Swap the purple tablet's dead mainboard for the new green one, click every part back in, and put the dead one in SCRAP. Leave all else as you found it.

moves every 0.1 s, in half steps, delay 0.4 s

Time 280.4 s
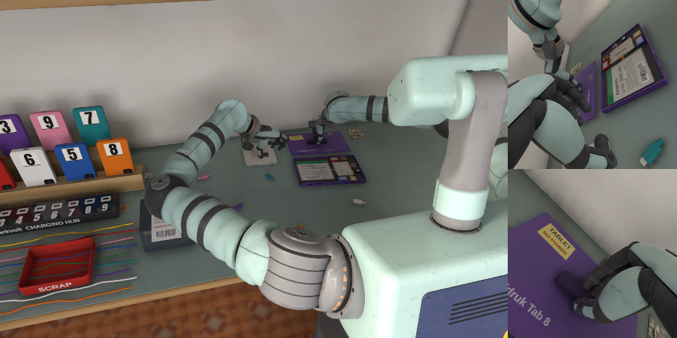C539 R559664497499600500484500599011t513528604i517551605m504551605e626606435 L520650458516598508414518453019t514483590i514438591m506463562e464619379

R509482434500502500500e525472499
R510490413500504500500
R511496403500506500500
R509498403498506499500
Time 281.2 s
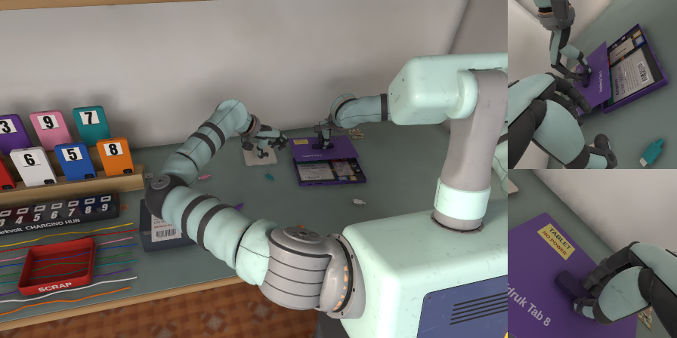C539 R561657476499600501488499599011t513528604i517551605m504551605e637595435 L520650458516598508414518453019t514483590i514438591m506463562e464619379

R503504482
R502500492
hold
hold
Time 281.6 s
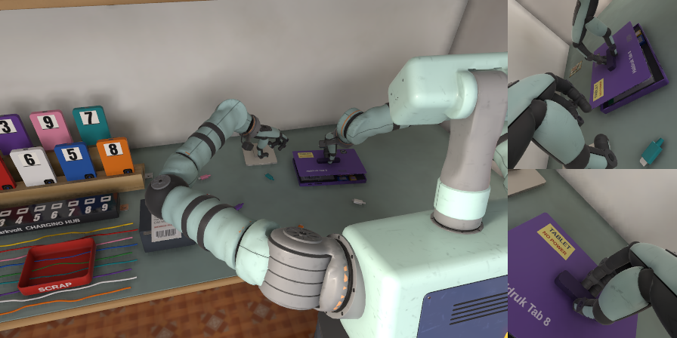C539 R562658462499600501490499599011t513528604i517551605m504551605e638593434 L520650458516598508414518453019t514483590i514438591m506463562e464619379

R501498498
hold
R502500499502500499500
R502500499
R501500496
R501500496
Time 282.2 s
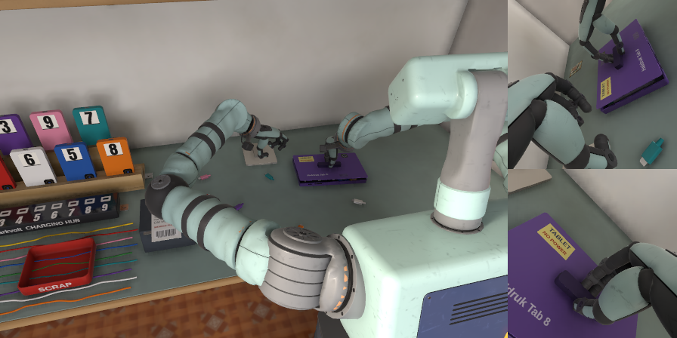C539 R562659460499600500490500599011t513528604i517551605m504551605e637593434 L520650458516598508414518453019t514483590i514438591m506463562e464619379

R502502499502500501500
hold
hold
hold
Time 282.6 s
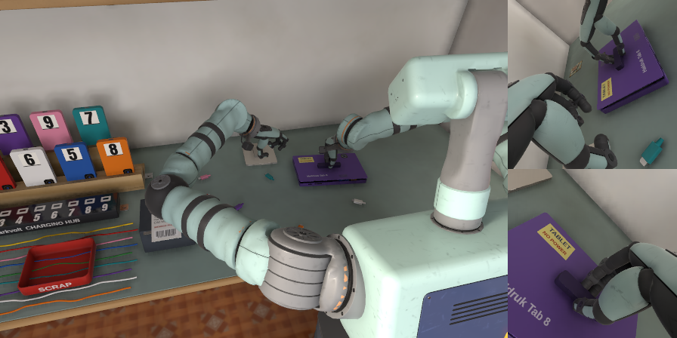C539 R562660460500600501490499599011t513528604i517551605m504551605e637594434 L520650458516598508414518453019t514483590i514438591m506463562e464619379

R501498496
R501500496499498502500
R501500498
R502500499
R502500499
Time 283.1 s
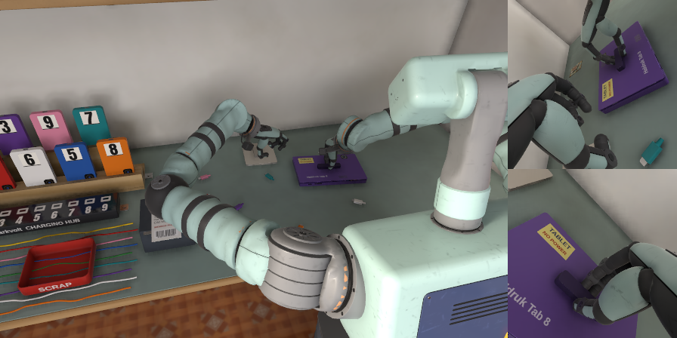C539 R563661460500600502490498599011t513528604i517551605m504551605e637594434 L520650458516598508414518453019t514483590i514438591m506463562e464619379

R501502498
R501506498
R502508499
R502510499
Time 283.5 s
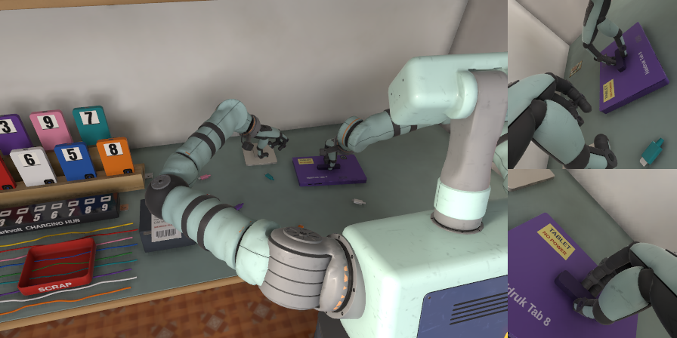C539 R563661460499600501489498599011t513528604i517551605m504551605e638595434 L520650458516598508414518453019t514483590i514438591m506463562e464619379

R502512499
R502514499
R502516499
R502518499
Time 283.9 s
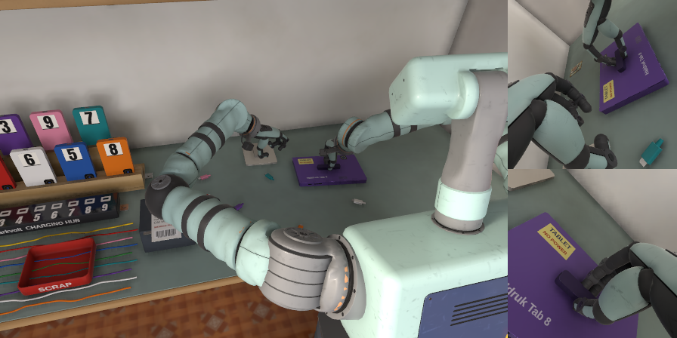C539 R562662460499600502489498599011t513528604i517551605m504551605e637595435 L520650458516598509414518453019t514483590i514438591m506463562e464619379

hold
hold
R502520499
R501522498
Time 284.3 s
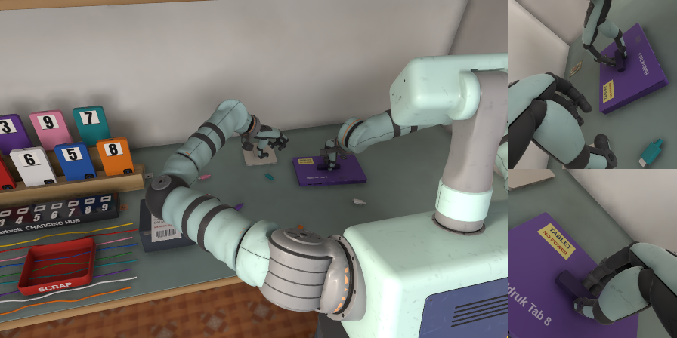C539 R562662460499600502489498599010t513528604i517551605m504551605e637595435 L520650458516598509414518453019t514483590i514438591m506463562e464619379

hold
R502524499
hold
hold
R502518499t501510497i500493498m500496499
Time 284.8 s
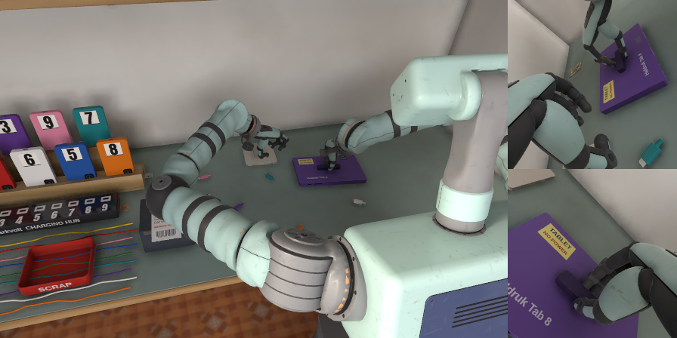C539 R562662460498600502489498599010t513528604i517551605m504551605e637596435 L520650458516598509414518453019t514483590i514438591m506463562e464619379

R502510499t501500500i500499500m500499500
R501504498t500499500i500501500m500501500
R501500498t500498500i500502500m500502500
R501496496t500498500i500503500m500503500e496492499
R503490497t500498500i500504500m500503500
R503482497t500494500i500507500m500506500
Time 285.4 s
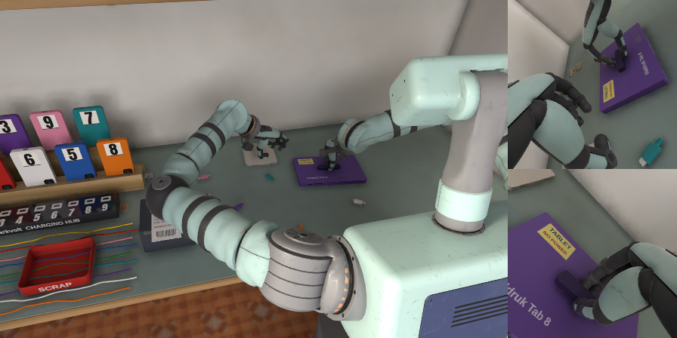C539 R562662460499600501489499599012t513526604i517551605m504552605e637595435 L520650458516598508414518453019t514483590i514438591m506463562e464619379

R501474498i500505500
R501472498
R501474496
R501482498
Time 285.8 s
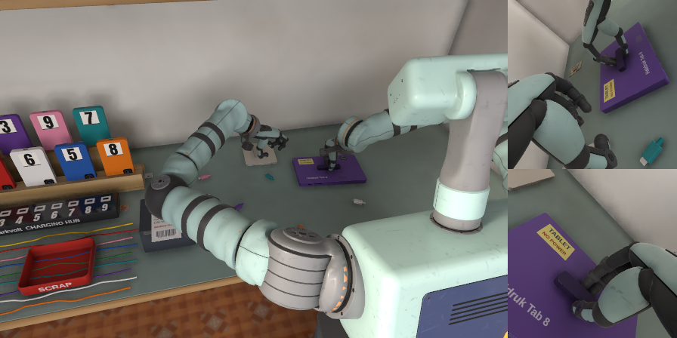C539 R563660460499600501489499599020t513523604i517556605m504556605e638593434 L520650458516598509414518453019t514483590i514438591m506463562e464619379

hold
R502498499
hold
hold
